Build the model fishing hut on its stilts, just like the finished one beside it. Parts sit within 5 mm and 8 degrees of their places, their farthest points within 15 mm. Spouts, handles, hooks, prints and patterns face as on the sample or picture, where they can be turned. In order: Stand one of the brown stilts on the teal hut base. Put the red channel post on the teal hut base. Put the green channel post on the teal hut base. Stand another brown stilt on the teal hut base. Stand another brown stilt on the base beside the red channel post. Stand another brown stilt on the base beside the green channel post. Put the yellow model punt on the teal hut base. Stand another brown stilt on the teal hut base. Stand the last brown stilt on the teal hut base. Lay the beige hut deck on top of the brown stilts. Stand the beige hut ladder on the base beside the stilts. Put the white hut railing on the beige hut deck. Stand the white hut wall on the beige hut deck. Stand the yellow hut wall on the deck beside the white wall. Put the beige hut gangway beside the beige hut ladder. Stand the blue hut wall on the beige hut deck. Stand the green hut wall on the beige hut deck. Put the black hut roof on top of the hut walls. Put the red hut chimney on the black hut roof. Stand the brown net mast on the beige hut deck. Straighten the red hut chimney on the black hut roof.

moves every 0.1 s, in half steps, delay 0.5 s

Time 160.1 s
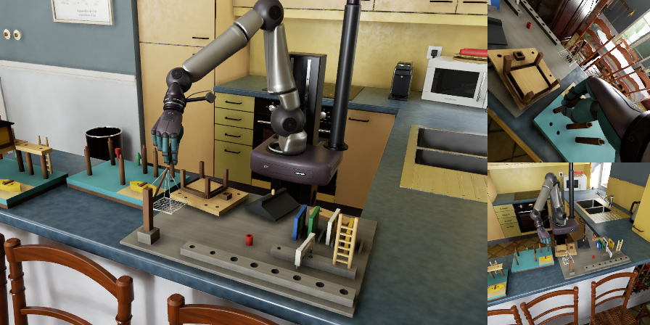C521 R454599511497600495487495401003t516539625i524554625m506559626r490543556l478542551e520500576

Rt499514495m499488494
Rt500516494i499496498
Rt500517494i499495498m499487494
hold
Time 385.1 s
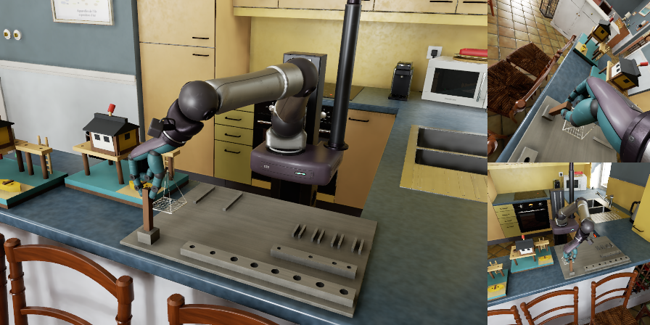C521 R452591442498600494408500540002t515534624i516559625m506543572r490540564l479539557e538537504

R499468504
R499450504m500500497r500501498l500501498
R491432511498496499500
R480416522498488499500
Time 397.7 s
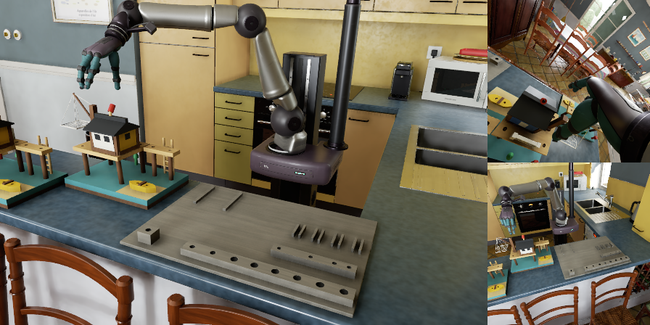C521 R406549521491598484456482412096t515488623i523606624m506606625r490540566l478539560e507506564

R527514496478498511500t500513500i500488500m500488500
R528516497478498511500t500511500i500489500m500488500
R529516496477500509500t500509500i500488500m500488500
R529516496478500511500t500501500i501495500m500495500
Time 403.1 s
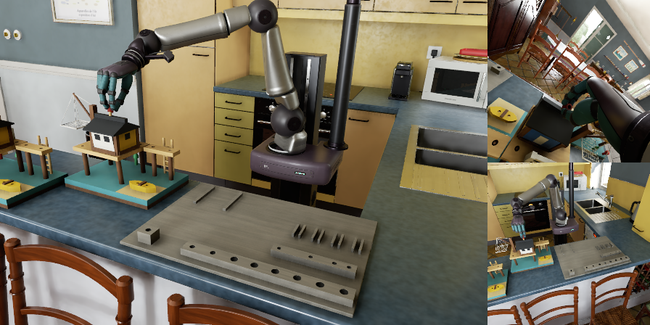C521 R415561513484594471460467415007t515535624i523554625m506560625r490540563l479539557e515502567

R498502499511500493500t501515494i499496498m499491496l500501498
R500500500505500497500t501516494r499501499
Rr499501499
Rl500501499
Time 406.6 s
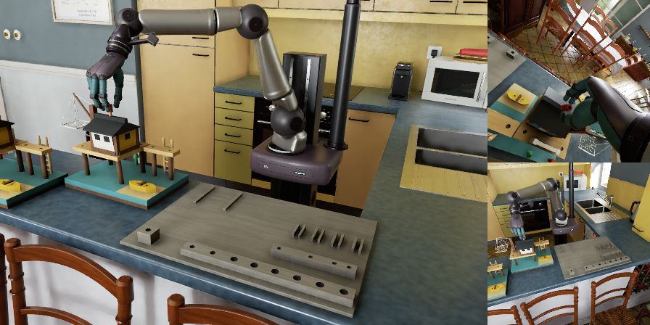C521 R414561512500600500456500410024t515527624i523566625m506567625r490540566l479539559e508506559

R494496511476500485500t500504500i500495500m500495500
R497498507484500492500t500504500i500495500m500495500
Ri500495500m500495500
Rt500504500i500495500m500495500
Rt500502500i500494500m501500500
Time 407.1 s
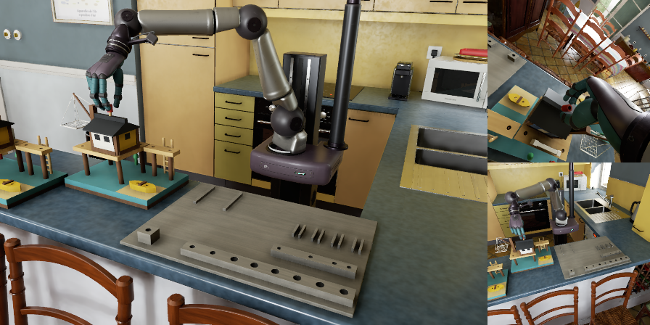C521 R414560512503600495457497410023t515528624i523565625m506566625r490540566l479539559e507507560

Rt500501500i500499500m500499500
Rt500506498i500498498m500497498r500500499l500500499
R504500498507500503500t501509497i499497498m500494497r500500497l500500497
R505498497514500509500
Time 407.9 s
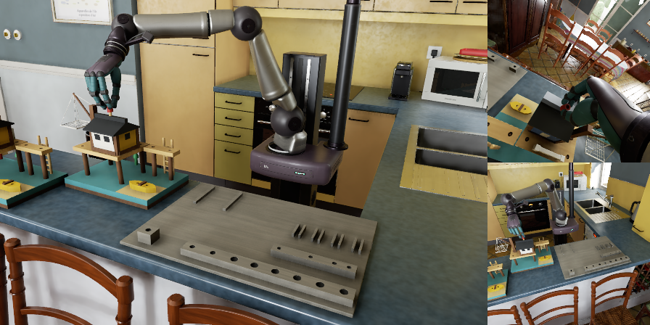C521 R413560512509598484456490411008t515534624i524556625m506558625r490540565l479539559e504508562

R504506498t500510497m500494498r500500497l500500498
R503508500t501512497l500500498
Ri499497499r500501497l500500498
Rl500501498
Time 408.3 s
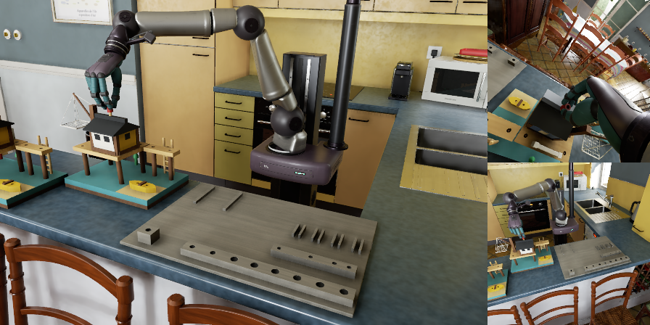C521 R413560512503600495456497410007t516534624i523555625m506558625r490540562l479540556e507507560

Rm500493498
Rt500511496r499501499
hold
hold
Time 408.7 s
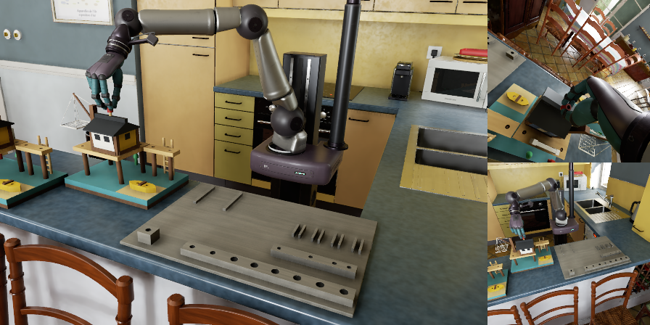C521 R413561511500600500456500410006t516535624i523554625m506558625r490540559l479540553e508506559

R503506500t499511497r500502499
R504506498t499508498m500495498r500501500
R504502498t500503499i500499500m500498499
R504498498t500499500i500501500m500501500r500499500
R504496501t500497500i500504500m500503500r500499500
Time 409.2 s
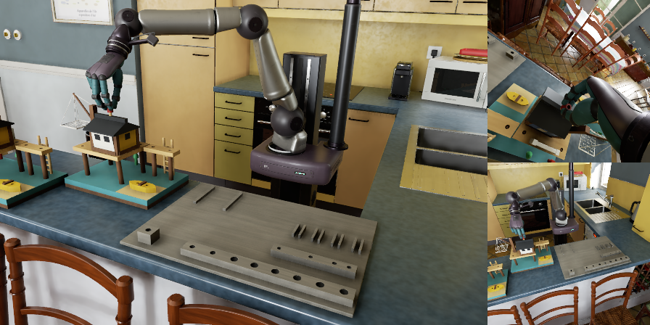C521 R413561511500600500456500410006t516535624i523554625m506558625r490541556l478541551e508506559

R504494501t500496500i500506500m500505500
R503486503t500495500i500509501m500506500r500500503l500499501
R502478504t499498500r500499504l500498505
R501474506m500502500r500499508l500499504
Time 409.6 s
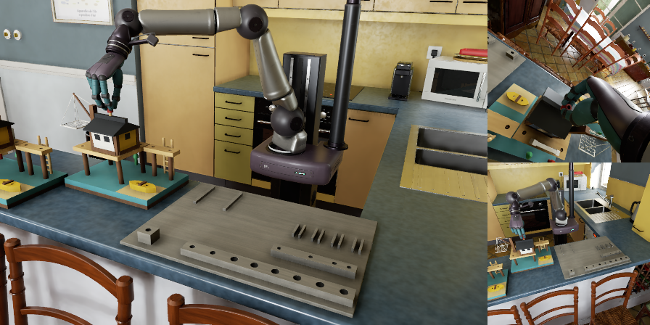C521 R413561511500600500456500410007t516534624i523554625m507558625r490542556l478541551e508506559

R501476506i501502500r500499506l500499503
R502484504l500500502
R502490504r500500502
Rl501500502
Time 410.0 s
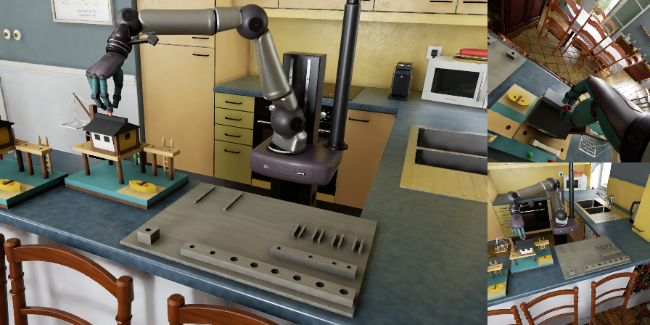C521 R414560511500600500457500410018t516529624i523561625m507564626r490541558l478541552e508506559

Rt500505500i500495500m500494500r500500501l501499503
Rr500500501
R502500501i500495500m500494500
Rt500504500i500494500m500494500
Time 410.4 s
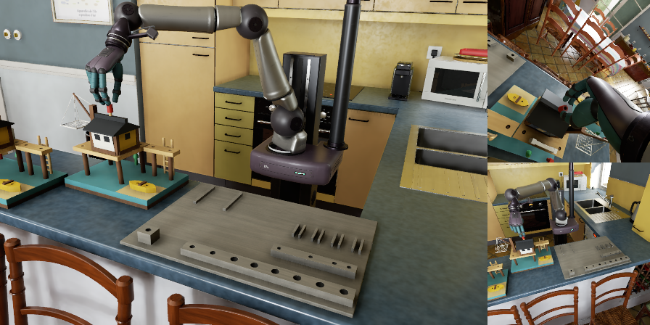C521 R414556511500600500457500410020t515530624i524564625m507565626r490540565l478540556e508506559

Rt500504500i500495500m500494500
Rt500504500i500494500m500494500
Rt500504500i500494500m500495500
Rt500504500
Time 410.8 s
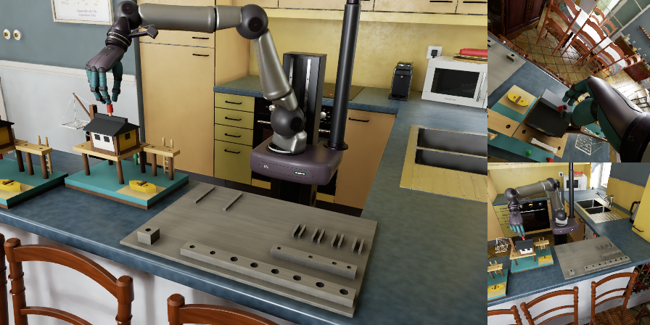C521 R414556512500600500456500410011t515534624i524560626m507560626r490540566l479539559e508506559

Rt500504500
Rt500502499i499497499m500498499
Rt500506498i499496498m499496498r500500498l500501499
Rt501509497i498495498m499495497r500500497l501500497
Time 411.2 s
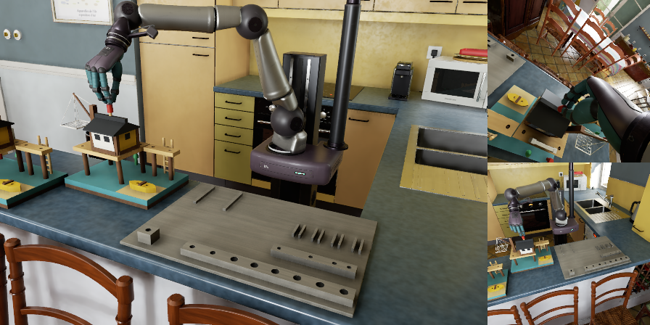C521 R414556512500600500456500410002t515537624i524555626m507554626r490540566l479539560e508506559

Rt500504499i499498499m500498499r500500497l501500497
Rr500500497l501500497
Rr500500497
Rr500501498l500501499
Rl500501499
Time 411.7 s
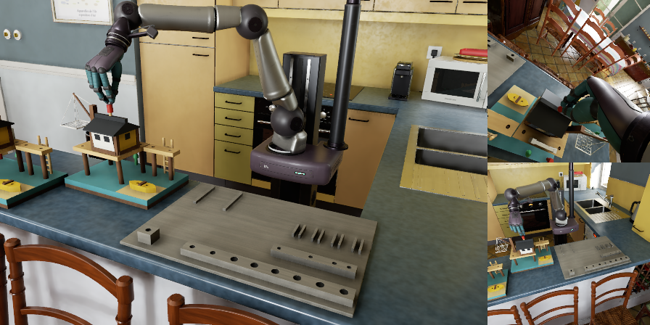C521 R414556512500600500456500410000t515541624i524550625m506550626r490540566l479539559e508506559

Rr500501499
hold
hold
R502504501
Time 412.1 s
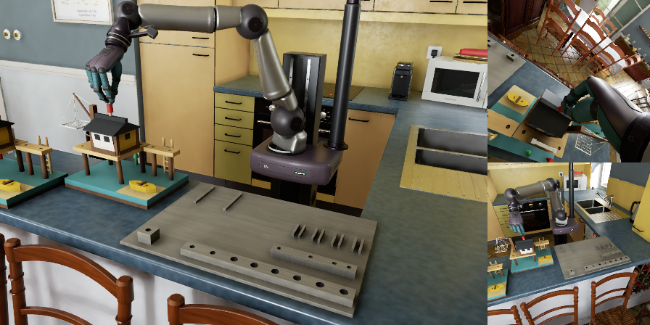C521 R414556512500600500456500410000t515541624i524550625m507550625r490541561l479540555e508506559

R503508503
R503512503
R503512503
R503514503
R503516503t501508498i499496499m499497499
Rt501512496i499494498m499496498r499501498l500501499
R503512500m499495499l500500498
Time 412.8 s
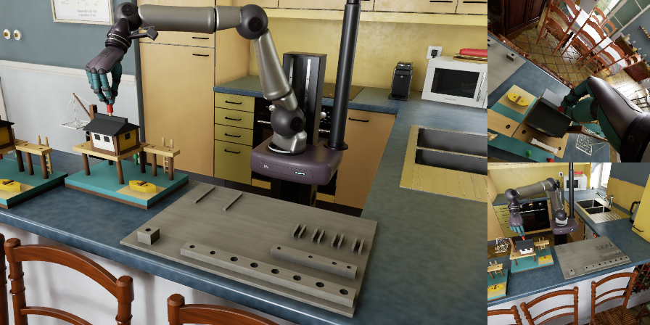C521 R414557512500600500456500410000t515541624i524550625m507550625r490541561l479540555e508506559

Ri499496498r500501497l500500498
Rl500501498
Rr500501498l500501498
Rm500496498r500501498
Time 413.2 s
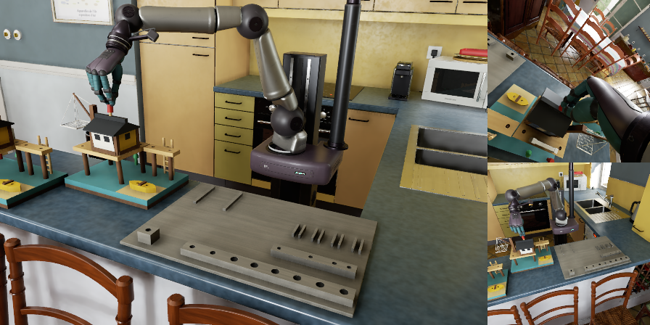C521 R414558512500600500456500410000t515541624i523547625m506548624r490541560l479540555e508506560

hold
R500510497
R499510494
R499510492
R499512492
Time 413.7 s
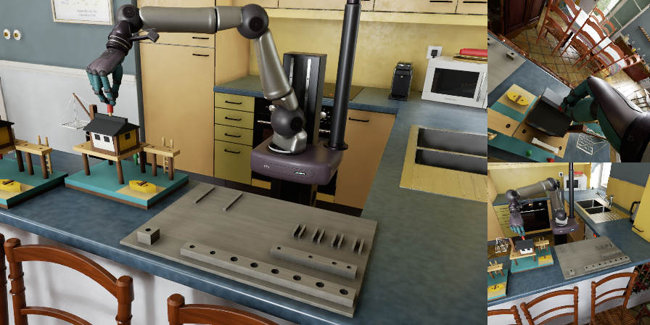C521 R414558512500600500456500410000t515541624i523546624m505546624r490543556l478541551e508506559

R499514492
Ri499497499
hold
R501516496
hold
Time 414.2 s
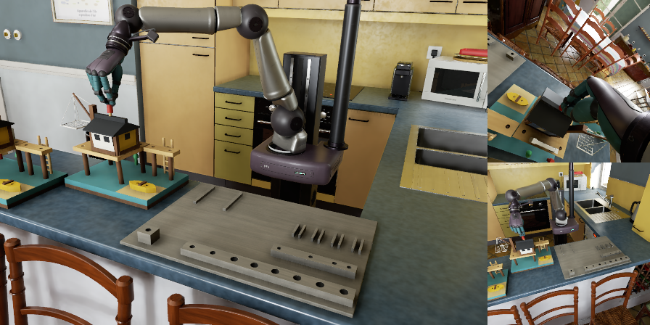C521 R414558512500600500456500410000t515541624i523546624m505546624r490543556l478541551e508506559

hold
R501514498
R501506498
R501498498
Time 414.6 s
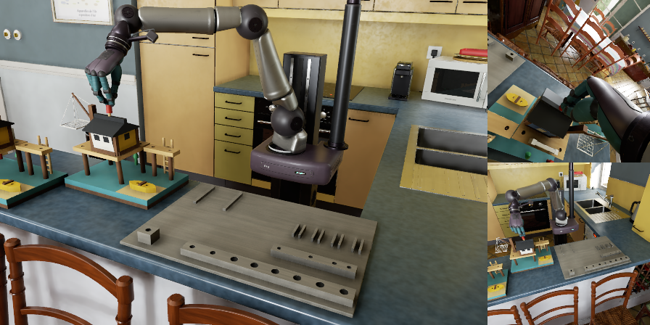C521 R413558511500600500456500410000t515541624i523546624m505546623r490543556l478541551e507506559

R501494498t502511496i499499499m500499499
R503492500t501512496i499497499m500497499
R503492500
Rt501510496i499496499m500497498
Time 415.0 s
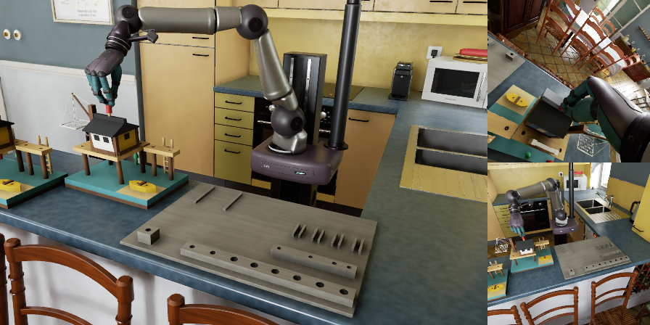C521 R413558511500600500456500410000t515541624i523546624m505546623r490543556l478541551e507506559

Rt501506498i499499499m500499499r499500500
Rt501504498i499500499m500500499r500499502l501499502
Rt501507498i499499499m500498499r500499503
Rt502509497i499498499r500500502
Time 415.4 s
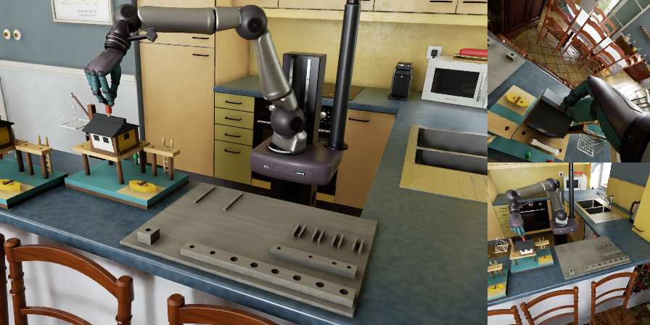C521 R413558510500600500456500410000t515542624i523547624m506547624r490543556l478541551e507507559

Rt502512496i499497499m500496498r500501500l500501500
Rt502510497i500499499m500497499r500501499l500501499
hold
Rt501505498i500500499m500499499r500500498l500500499
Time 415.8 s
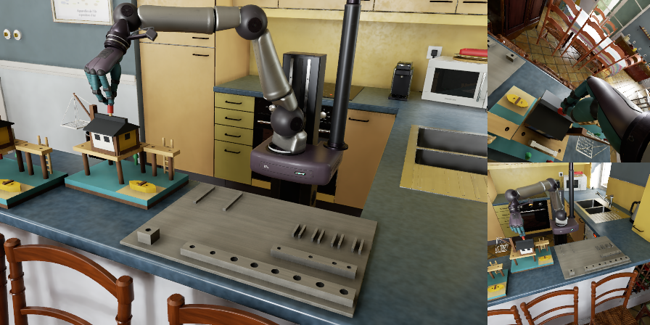C521 R413557510500600500457500410000t514542624i523547625m506549625r490542557l478541552e507507559

Rt500501499i501503500m500501500r500499501l500499501
Rt500501499r500499504l501499503
Rt500503499i501502500r500499505l501499504
Rr500499503
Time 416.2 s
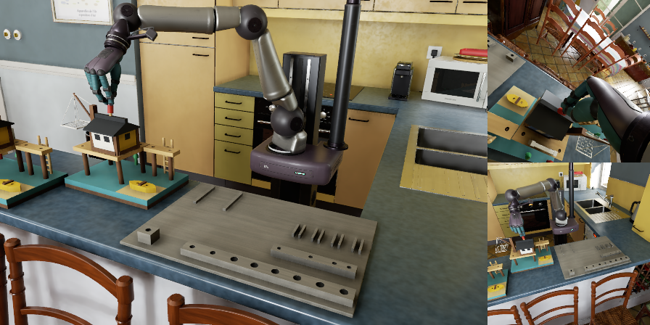C521 R413557510500600500456500410000t514542624i523548625m506548625r490543558l479541553e507507559

Rl500500501
Rr500500499
hold
Ri500503500
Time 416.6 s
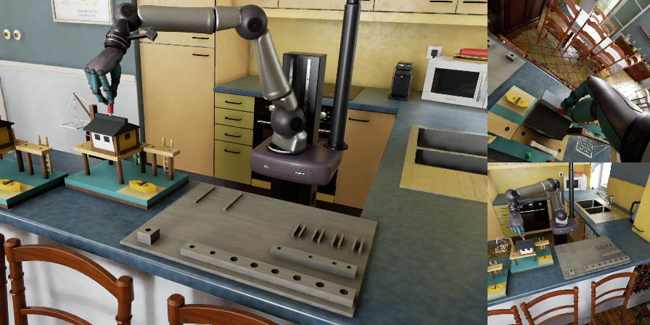C521 R413557510500600500456500410000t514541624i523547625m506549625r490541560l479540554e507507559

Rt500503499r499500500
Rr500500501
hold
Rr500500499
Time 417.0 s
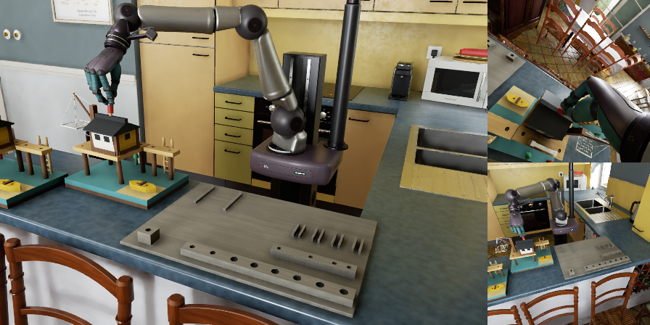C521 R413557510500600500456500410000t514541624i524547625m506550625r490541562l479540556e507507559

Rl500500499
Ri501502501
hold
Ri501502500
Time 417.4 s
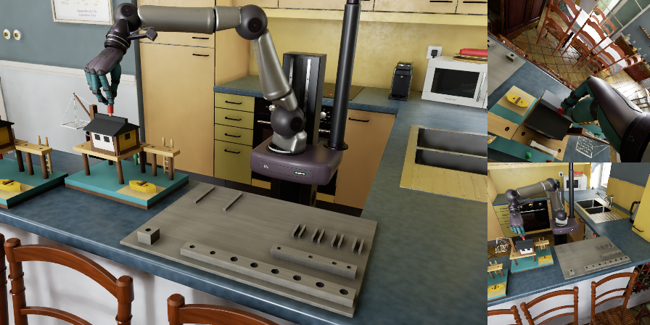C521 R413557510500600500456500410000t514541624i523548625m506550625r490541561l479540556e507507559

Rt500502499
R502500504
R502500507
R502502507
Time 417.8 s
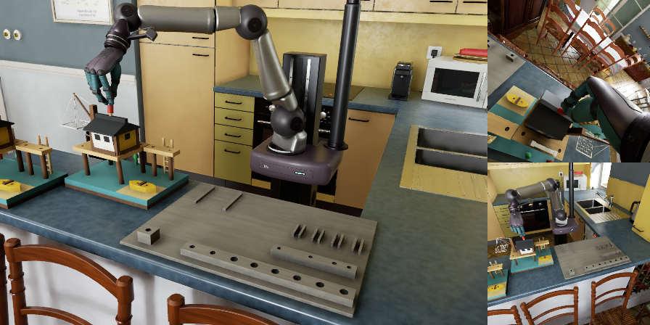C521 R413557510500600500456500410000t514541624i524548625m506550625r490541560l478540555e507507559

R502506504i501500500m499497500
R502508501t500505498i500499499m499496499
R501508498t501508497i499497499m500494498r500501499l501500499
R499510494t501510497i499497499r500501498l501501498
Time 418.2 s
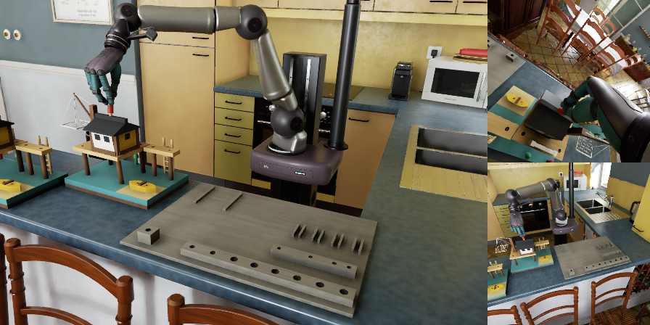C521 R413557510500600500457500410000t514541624i524548625m506550625r490541560l478540555e507506559

R499510492t502512496i499497499m500493497r500501497
R499508492t502513496l500501498
R498506493r500501498l500501498
R498502496i498496498
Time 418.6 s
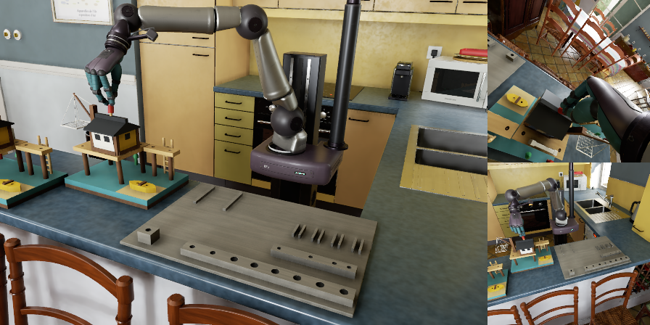C521 R413558511500600500457500410000t514540624i524546624m505549626r490541560l478540555e507506559

R498498499t502513496r500501498
R500496503
R502494507
Rt501509497i499498499m500498497
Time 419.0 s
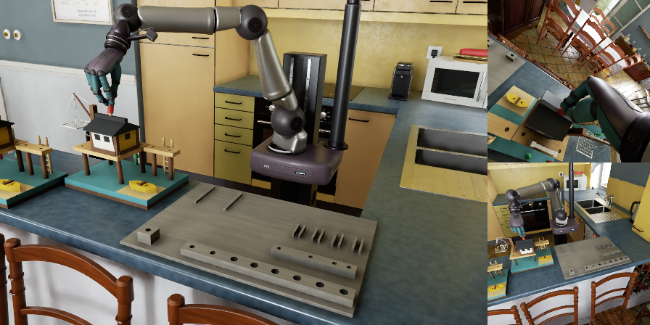C521 R413558510500600500456500410000t514540624i524546624m506548625r490542558l479541552e507507559

R504496508r499500501
Rl500499501
Rt502511496i498496498m500495497
Rl500500499
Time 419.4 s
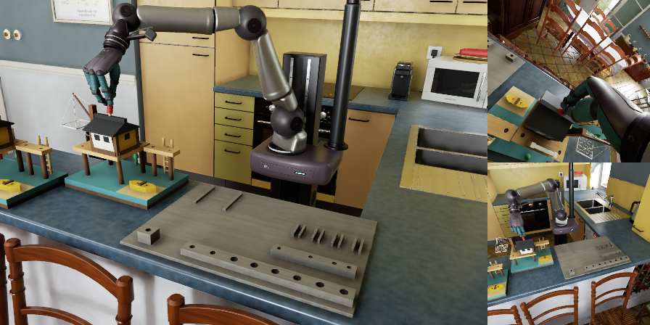C521 R413557509501600500456500410000t514542624i524548625m506548626r490543556l478542551e507507558

Rr500500499l500500499
Rt501507498i499497499m500496499r500501498l500501498
Rt501501499i500499500m499499500r500500499l501500500
Rr500499502l501499502
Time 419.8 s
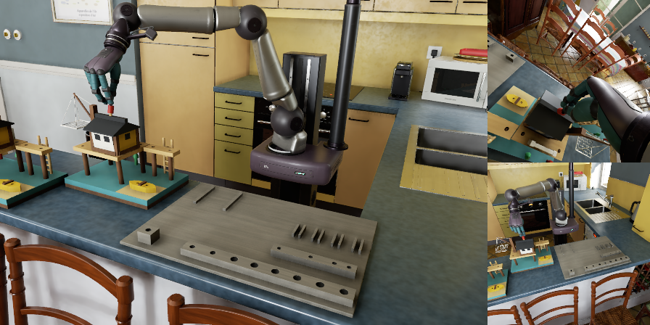C521 R413557510500600500456500410000t515543624i524549625m506550625r490543557l478541552e507507559

Rm499499499r500499504l501499503
Rr500499503l501499503
R502502501r500499502
R502508501l500500501
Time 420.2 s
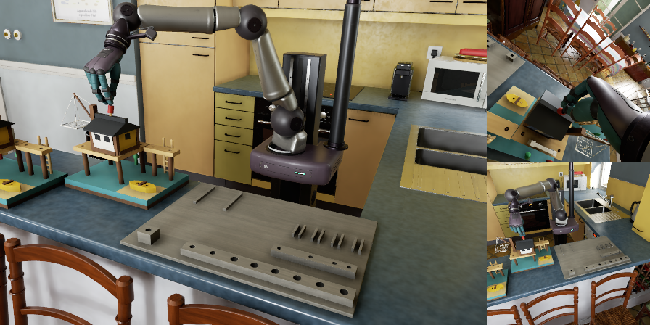C521 R413557510500600500456500410000t515543624i524550625m506550625r490543555l478542550e507507559

R502512501l500500501
R502514501r500500501
R500516500t501506498i499497499m500497499
R498520499t502510497i498495498m500495498r500501499l501500499
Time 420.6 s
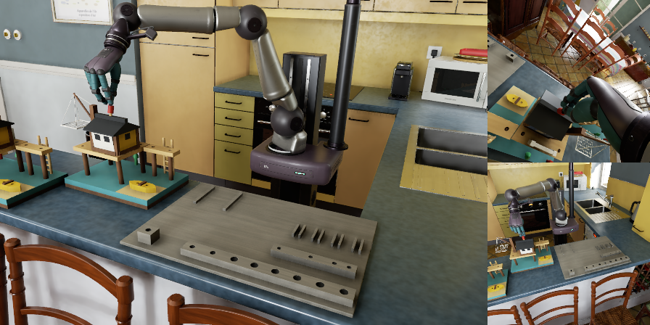C521 R413557510500600500456500410000t515542623i524550625m505550625r490542559l479540554e507507559

Rr500501497l501501498
Rt501509497
Rt500503499i499494498m500495498
hold
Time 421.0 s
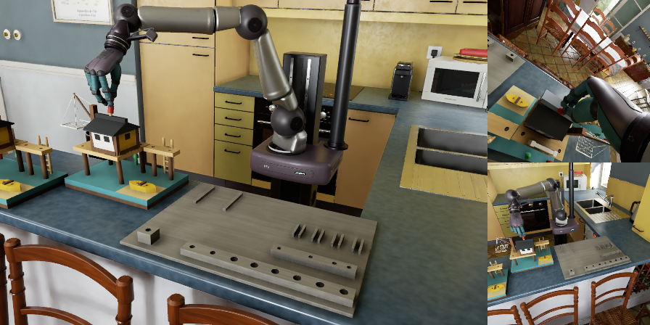C521 R413558510500600500456500410000t515543623i524550626m505550625r490541560l478540554e507507559

Rt500504499m500494498r500500501l500499501
Rt500505499i498494498
R499516504t500506498i497493497m500494497
R498522506t500508498m499493497r500500499l500500499
